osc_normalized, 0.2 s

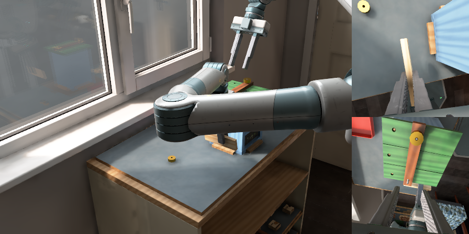R 548 -81 347, 5 50 -87, -100 6 -2, 46. L 508 104 140, -2 -19 -98, -10 -98 19, 11. Base. Camera -33 1121 816, 52 -72 -45, -82 -57 -4

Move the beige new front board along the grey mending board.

[-0.004, -0.077, -0.005, -0.081, 0.274, -0.551, 0.28, -0.012, 0.031, -0.204, 0.142, -0.021, 0.001, 1.00, 0.000, 0.000, 0.000]
